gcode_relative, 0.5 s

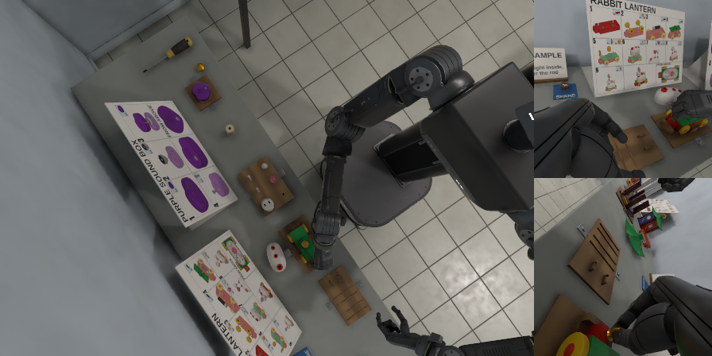R 512 65 814, 38 2 -92, 27 96 13, 0, tips 9 38 104, 14 43 105, 5 38 56, -8 35 50, -18 34 44. L 435 286 927, -24 -72 -65, -97 14 20, 21, tips 13 -16 105, 13 -63 106, 5 -36 62, -9 -34 55, -18 -33 50. Base. Camera 559 -168 2058, -5 -7 -100, -82 57 1

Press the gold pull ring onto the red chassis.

T1 G91 G1 X0.4 Y-0.1 Z3.6
T1 M100 (thumb) -0.5 2.6 -0.6
T1 M100 (index) -0.1 -2.2 -1.1
T1 M100 (middle) 0.0 0.0 -1.1
T1 M100 (ring) 0.0 1.0 -1.1
T1 M100 (little) 0.8 0.0 0.0
T2 G91 G1 X0.1 Y-0.1 Z0.0
